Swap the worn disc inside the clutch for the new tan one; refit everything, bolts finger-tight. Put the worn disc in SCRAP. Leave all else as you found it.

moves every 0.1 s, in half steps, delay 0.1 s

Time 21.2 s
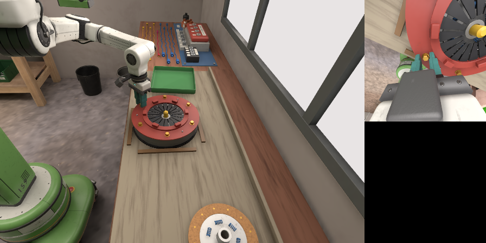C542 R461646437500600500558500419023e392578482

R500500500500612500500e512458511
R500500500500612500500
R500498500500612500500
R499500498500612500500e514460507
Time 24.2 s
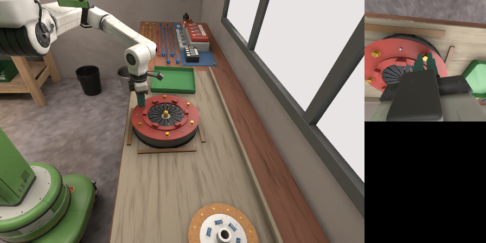C542 R461646437500600500440500580013e396565484

R500500500502390499500
R500500500500388500500
R500500500500388500500e485536494
R500500500500388500500
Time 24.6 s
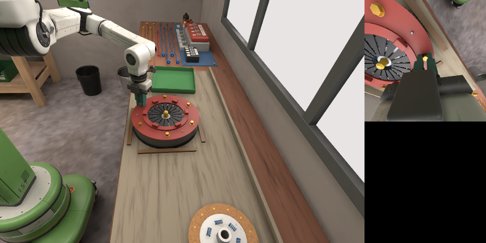C542 R461646437500600500402500522013e393572483

R500500500500388500500
R500500500500388500500
R498500501500388500500
R498500501500388500500e487540488
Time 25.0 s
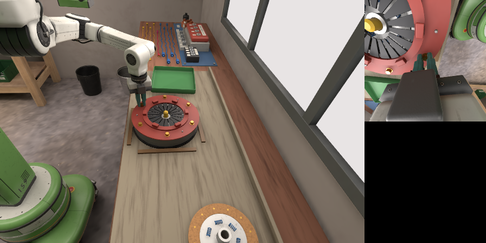C542 R461646437500600500417500445013e390582480

R500500500500388500500
R500500500500388500500
R500500500500386500500
R498500501500386500500
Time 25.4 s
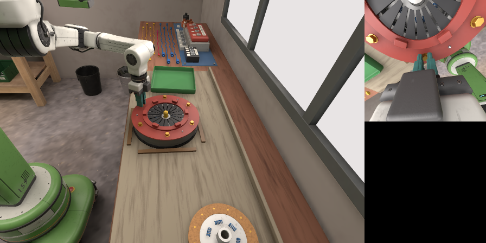C542 R461646437500600500493500400013e388591477

R498500501500388500500e494528487
R498500501500388500500e498512494
R500500500500388500500e500498500
R500500500500388500500e499502498
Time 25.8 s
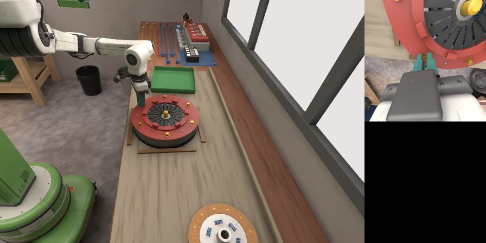C542 R461646437500600500560500420013e387595475

R498500501500388500500e500498500
R498500501500388500500e500496503
R498500501500388500500e500500500
R500500500500388500500e501496502
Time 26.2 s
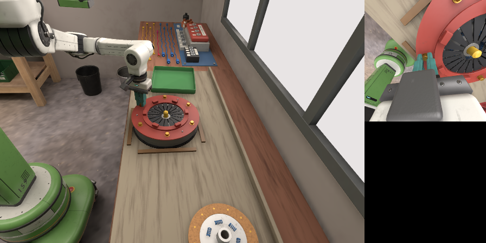C542 R461646437500600500599500487013e387595475

R500500500500388500500e498510494
R500500500500388500500
R500500500500396500510e494546474
R500500500500434500500
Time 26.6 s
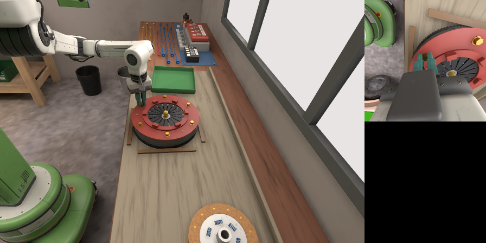C542 R461646437500600500579500562013e387601472

R500500500500474500500
hold
hold
hold
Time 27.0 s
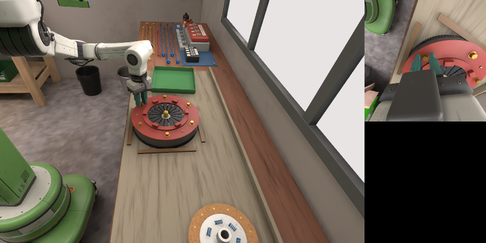C542 R461646437500600500571500570023e386602471

R499498498500508500500
R499500498500542500500
R500500500500580500500e504462523
R500500500500602500500
